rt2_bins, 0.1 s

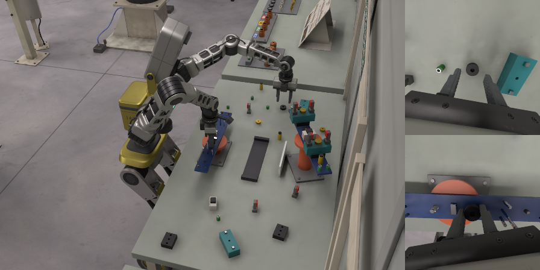R 282 -44 950, 0 0 -100, 27 -96 0, 30. L 528 397 908, 0 0 -100, 100 0 0, 48. Base. Camera 743 -1414 2206, -26 72 -64, 95 30 -5

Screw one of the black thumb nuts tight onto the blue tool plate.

0 128 128 128 129 128 85 209 128 128 128 128 128 128 144 128 128 128
